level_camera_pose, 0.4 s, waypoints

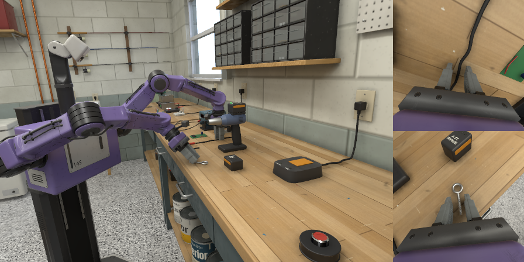R -28 361 945, 64 74 -19, -29 0 -96, 30. L 107 367 1269, 0 100 0, -52 0 86, 30. Camera 383, -1 25 97, 100 6 0
R493590486564574481471500404030 L527592567500600500448500586030

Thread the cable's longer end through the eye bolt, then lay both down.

R493592486564574481471500404030 L527593567500600500448500585030
